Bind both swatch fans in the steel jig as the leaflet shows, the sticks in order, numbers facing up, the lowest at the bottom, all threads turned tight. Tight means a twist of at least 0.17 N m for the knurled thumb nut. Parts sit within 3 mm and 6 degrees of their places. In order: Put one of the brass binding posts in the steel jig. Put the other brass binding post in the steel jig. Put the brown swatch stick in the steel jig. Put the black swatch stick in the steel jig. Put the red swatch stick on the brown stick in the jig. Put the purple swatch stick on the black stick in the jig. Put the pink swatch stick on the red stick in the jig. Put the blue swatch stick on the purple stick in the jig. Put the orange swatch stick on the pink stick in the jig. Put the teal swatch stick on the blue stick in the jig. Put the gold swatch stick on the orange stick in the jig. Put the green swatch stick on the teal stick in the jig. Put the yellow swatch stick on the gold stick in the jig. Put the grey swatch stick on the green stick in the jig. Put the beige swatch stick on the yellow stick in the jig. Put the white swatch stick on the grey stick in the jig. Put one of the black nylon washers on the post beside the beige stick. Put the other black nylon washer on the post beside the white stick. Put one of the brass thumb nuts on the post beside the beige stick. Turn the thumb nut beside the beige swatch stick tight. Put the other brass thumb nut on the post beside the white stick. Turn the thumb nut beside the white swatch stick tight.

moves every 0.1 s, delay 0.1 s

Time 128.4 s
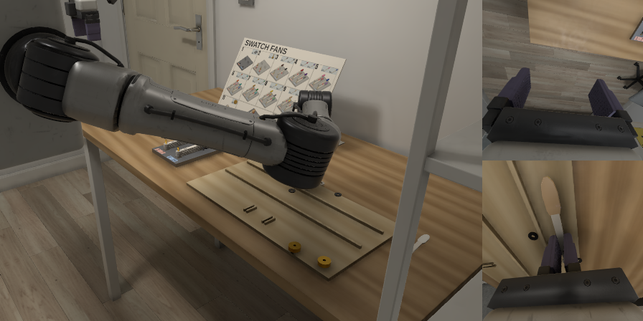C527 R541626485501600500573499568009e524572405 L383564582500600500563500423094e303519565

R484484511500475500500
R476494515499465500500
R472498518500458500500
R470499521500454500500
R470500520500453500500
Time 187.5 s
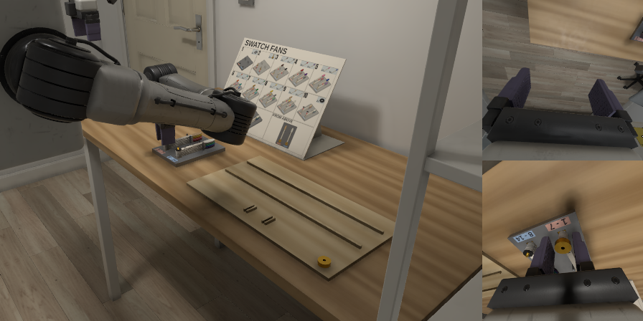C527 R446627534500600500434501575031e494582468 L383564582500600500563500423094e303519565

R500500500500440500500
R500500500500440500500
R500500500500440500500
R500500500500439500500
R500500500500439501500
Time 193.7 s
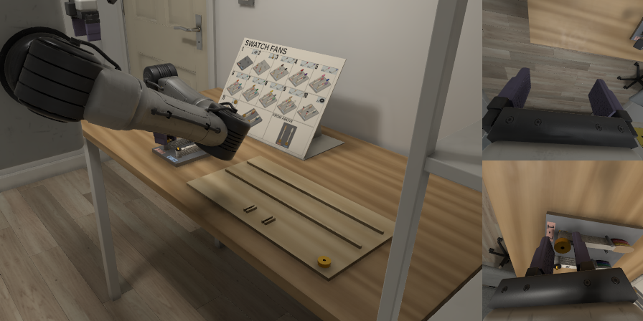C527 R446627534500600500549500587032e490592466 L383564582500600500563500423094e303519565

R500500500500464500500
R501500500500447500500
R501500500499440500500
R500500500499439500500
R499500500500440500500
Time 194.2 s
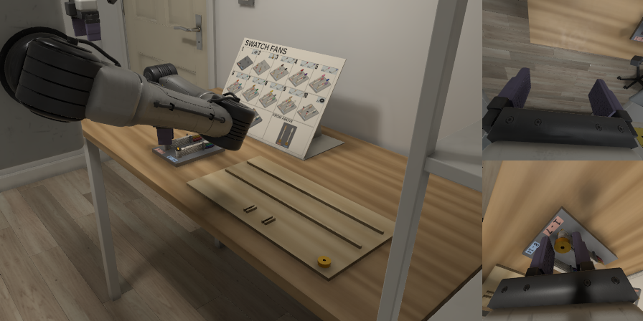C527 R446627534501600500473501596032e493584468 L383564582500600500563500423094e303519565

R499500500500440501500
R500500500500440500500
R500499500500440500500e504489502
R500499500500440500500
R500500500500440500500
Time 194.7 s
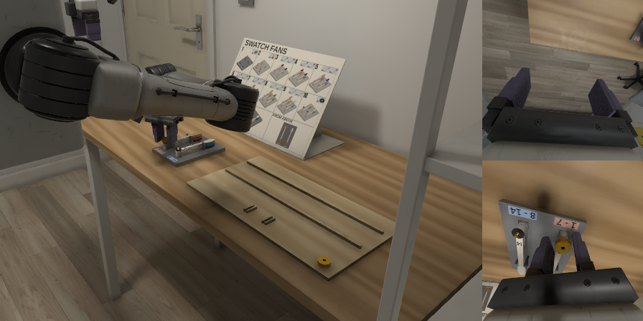C527 R446627534501600500402501520032e495577469 L383564582500600500563500423094e303519565

R500500500500440500500
R500500500500440500500
R500500500500439500500
R500500500500439500500
R500500500500440500500
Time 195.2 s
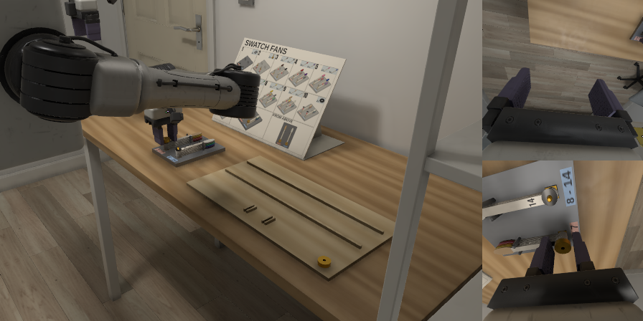C527 R446627534501600501439501421032e497570471 L383564582500600500563500423094e303519565

R500500500499441500500
R500499500499440500500
R500500500500440500500
R501500500500440500500
R500500500500439500500
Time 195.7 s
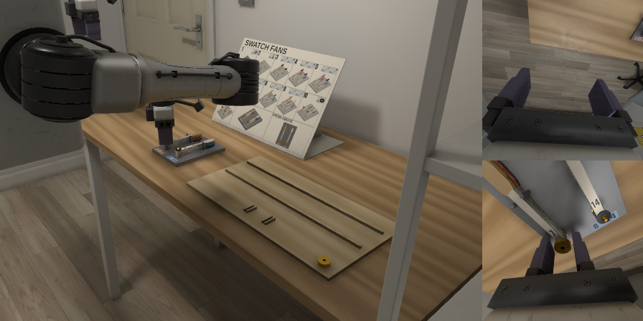C527 R446627534500600501542500409032e497565472 L383564582500600500563500423094e303519565

R500500500500440500500
R500500500500440500500
R500500500499440500500
R500499500500440500500
R500499500500440500500
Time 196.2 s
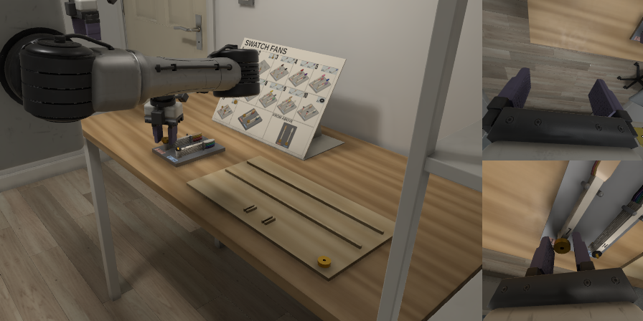C527 R446627534500600500600500496032e497561473 L383564582500600500563500423094e303519565

R500500500500453500468
R500501500500476500500
hold
R500500500
hold
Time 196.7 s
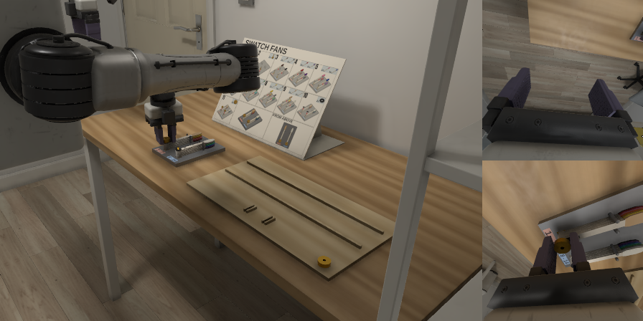C527 R446627534500600500587500549023e497559474 L383564582500600500563500423094e303519565

hold
R500500500500512500500
R500500500500535500500
R500500500500551500500
R500500500500557500500
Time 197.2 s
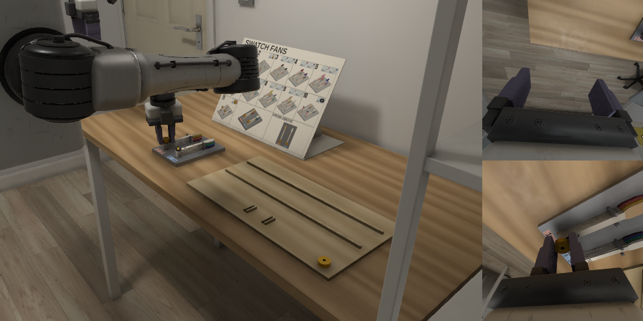C527 R446627534500600500596500528022e497560474 L383564582500600500563500423094e303519565

R500500500500557500500
R500500500500557500500
R500500501500557500500
R501500501500558501500
R501500500501558500500e501511496
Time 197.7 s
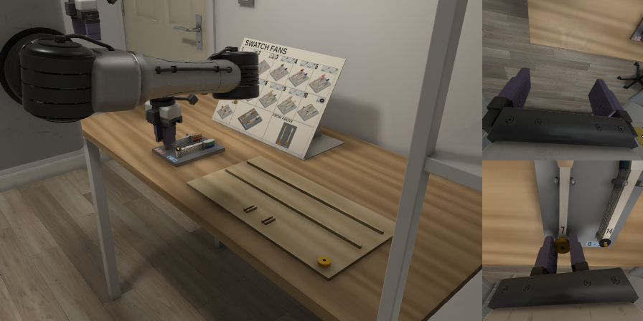C527 R446628534500600500572500431022e497563473 L383564582500600500563500423094e303519565

R501500500500557500500
R501500500500557500500
R501500500500557500500
R501500500500558499500
R501500500500558499500
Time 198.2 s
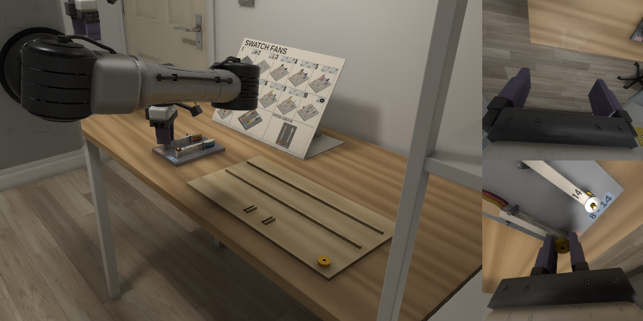C527 R446628534499600500467500406022e497569471 L383564582500600500563500423094e303519565

R501500500500558500500
R501500500500558500500
R501500500500558499500
R501500500500558499500
R501500500500558500500
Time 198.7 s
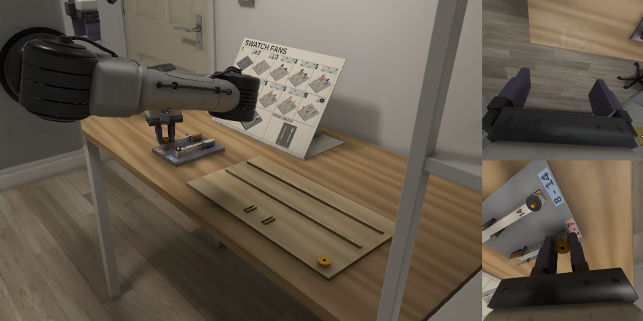C527 R446628534500600500402500482022e496575470 L383564582500600500563500423094e303519565

R501500500500559500500
R501500500500559500500
R501500500500559500500
R500500499500546500500
R500500499500524500500
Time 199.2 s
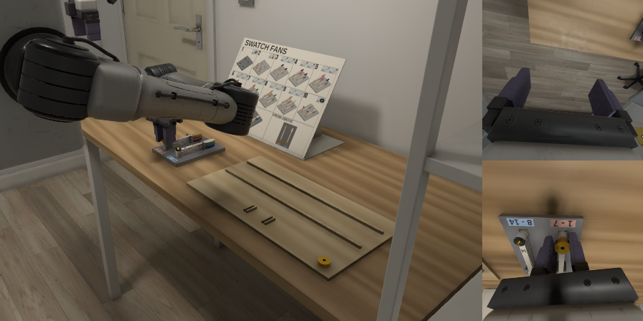C527 R446627534500600500433500574023e494581468 L383564582500600500563500423094e303519565

hold
R501500500
hold
R501500500500513500500
R501500500500532500500
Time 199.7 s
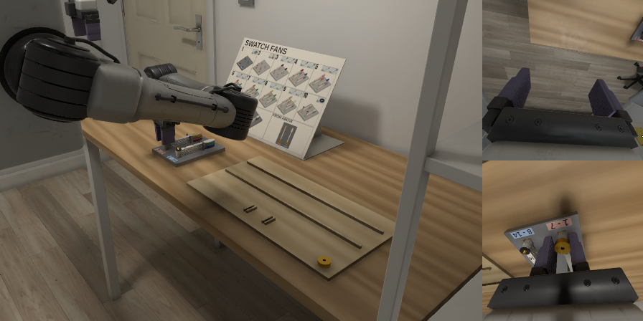C527 R446627534500600500447500585024e494582468 L383564582500600500563500423094e303519565

R501500500499547500500e493516497
R500500499499552500500
R499501500500551500500
R499500500500550499500
R500500500500541500500
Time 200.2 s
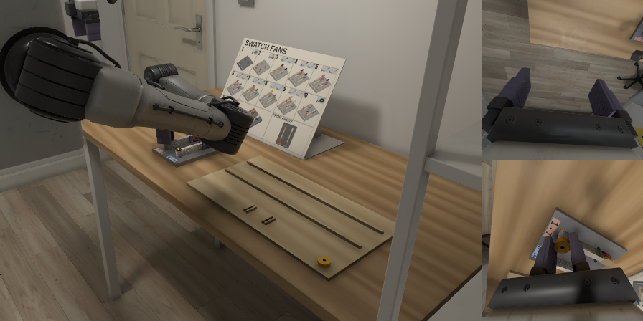C527 R446627534500600500532500595024e490590466 L383564582500600500563500423094e303519565

R500500500500521500500
hold
hold
R500500500500500500510
R500500500500500500508
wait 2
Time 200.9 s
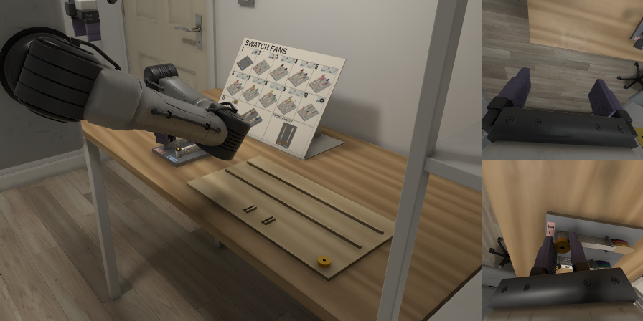C527 R446627534500600500549500587024e490592466 L383564582500600500563500423094e303519565

hold
hold
R500500500500497500500
R500500500500478500500
R500500500500457500500
